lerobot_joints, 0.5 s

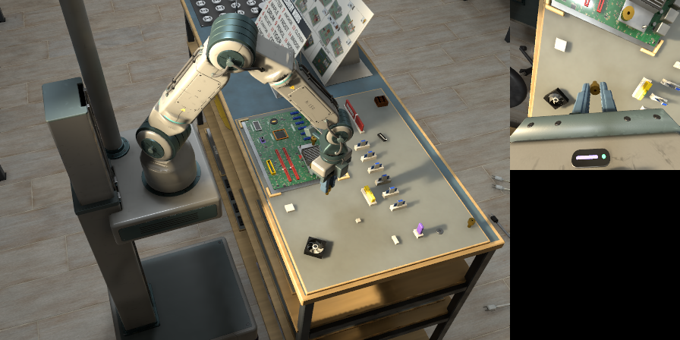R joints 41 27 19 118 -14 38 -127, 457 -183 117, 0 0 -100, 91 42 0, 17. Torso joints 543. Base. Camera -25 -1017 1257, 20 63 -75, 95 -32 -1
{"j1.pos": 40.6, "j2.pos": 26.8, "j3.pos": 19.1, "j4.pos": 117.8, "j5.pos": -13.9, "j6.pos": 37.6, "j7.pos": -127.3, "grip.pos": 15, "t1.pos": 543.0, "forward.pos": 0.0, "left.pos": 0.0, "turn_left.pos": 0.0}

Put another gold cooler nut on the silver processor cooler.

{"j1.pos": 36.6, "j2.pos": 31.4, "j3.pos": 32.3, "j4.pos": 115.3, "j5.pos": -25.4, "j6.pos": 40.5, "j7.pos": -155.7, "grip.pos": 10, "t1.pos": 542.9, "forward.pos": 0.0, "left.pos": 0.0, "turn_left.pos": 0.0}
